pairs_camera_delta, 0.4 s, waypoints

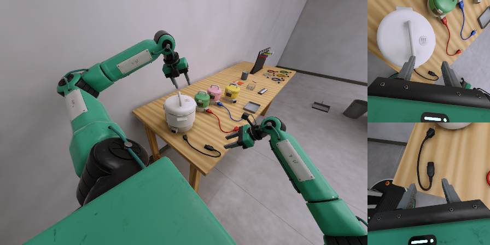R 224 100 628, -65 39 65, 37 -59 72, 56. L -5 -201 640, 34 53 78, 94 -16 -30, 57. Camera 1389, 0 -76 -66

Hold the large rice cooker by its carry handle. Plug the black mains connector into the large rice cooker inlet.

R: position x=-20 y=+4 z=+31 rotation rx=+0.5 ry=-1.2 rz=-4.3 grip=+1 | L: position x=-40 y=-25 z=+28 rotation rx=-2.2 ry=-10.0 rz=-8.8
